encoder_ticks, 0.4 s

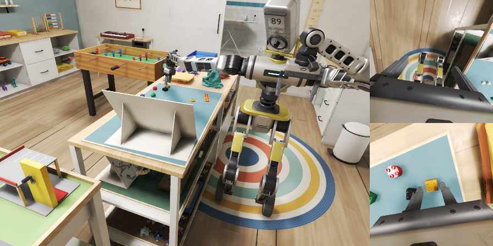R joints 126 111 40 30 116 79 -41, -254 -743 53, -2 -17 -98, -99 10 0, 44. L joints 107 21 -70 91 -72 115 -103, 398 67 347, 0 0 -100, 0 -100 0, 110. Torso joints 354. Base. Camera 1310 -65 667, -82 -27 -50, -34 94 5
3483,3312,2502,2392,3371,2952,1579,44,3267,2292,1252,3084,1230,3357,870,110,354,0,0,2048

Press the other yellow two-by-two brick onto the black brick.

3491,3340,2507,2345,3366,2915,1603,44,3267,2292,1252,3084,1230,3357,870,110,354,0,0,2048
